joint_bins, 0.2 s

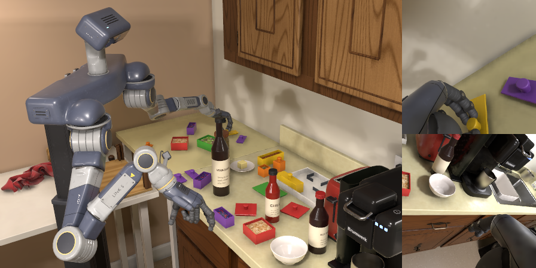R joints 81 42 -74 135 39 -98 26, 379 -254 200, 0 0 -100, 100 0 0, 96, tips 15 -12 123, 23 106 124, 6 106 125, -10 40 66, -22 39 60. L joints 91 62 -64 26 79 -32 -32, 290 841 32, 11 13 -98, -62 -76 -18, 12, tips 15 -34 124, 24 -62 125, 6 -61 125, -10 -40 63, -21 -39 57. Torso joints 723. Base. Camera 691 -1376 971, -21 90 -39, 98 21 -5

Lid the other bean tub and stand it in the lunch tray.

128 128 128 128 128 128 128 255 128 128 128 128 128 128 128 128 128 128 128 128 128 128 128 128 135 124 132 121 124 144 0 128 129 128 128 128 128 128 128 128 128 128 127 128 128 128 128 128 128 128
